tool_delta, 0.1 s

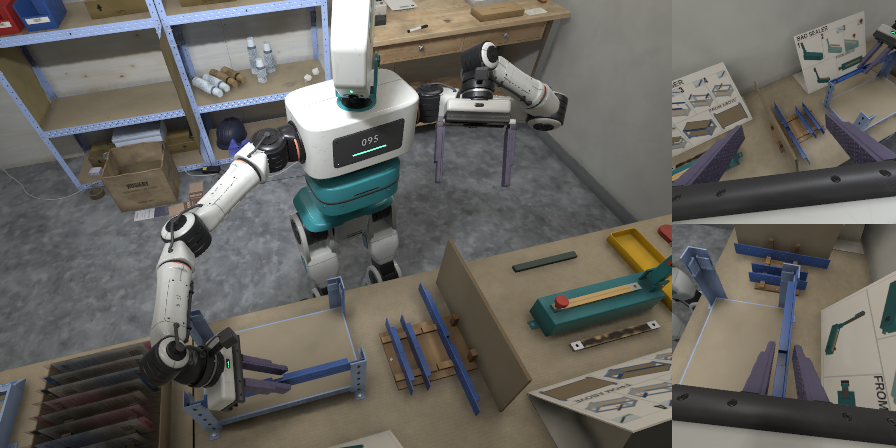R -143 824 297, 63 77 15, 24 -1 -97, 28. L 270 580 626, -9 64 -76, -99 0 12, 128. Base. Camera 1835, -3 75 66, 100 4 0

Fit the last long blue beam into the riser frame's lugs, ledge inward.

R502500495 L497504505501500499460 B500500500
